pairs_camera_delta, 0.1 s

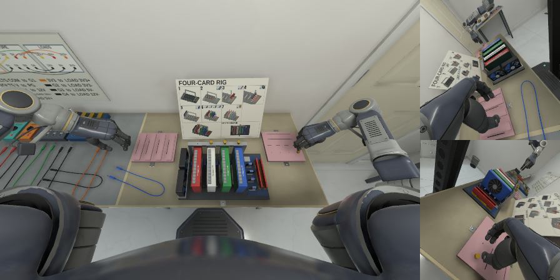R 430 32 649, -1 53 84, -99 10 -8, 25, tips 15 27 125, 23 67 125, 7 66 125, -10 41 66, -21 40 59. L -333 26 502, 0 54 84, -98 15 -10, 39, tips 15 -20 124, 23 -73 125, 7 -74 125, -10 -40 66, -21 -39 59. Base. Head 0 57. Camera 645, 0 -54 -84

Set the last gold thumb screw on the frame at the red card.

R: position x=+13 y=+8 z=+23 rotation rx=-0.1 ry=-0.2 rz=-2.2 grip=+1 thumb thumb_x=+0 thumb_y=+0 thumb_z=+0 middle middle_x=+0 middle_y=+1 middle_z=+0 ring ring_x=+0 ring_y=+0 ring_z=+0 little little_x=+0 little_y=+0 little_z=+0 | L: position x=+0 y=+0 z=+0 grip=-1 thumb thumb_x=+0 thumb_y=+0 thumb_z=+0 middle middle_x=+0 middle_y=+0 middle_z=+0 ring ring_x=+0 ring_y=+0 ring_z=+0 little little_x=+1 little_y=-1 little_z=+0 | base forward=+0 left=+0 turn_left=+0.0 | head pan=-0.1 tilt=-0.1
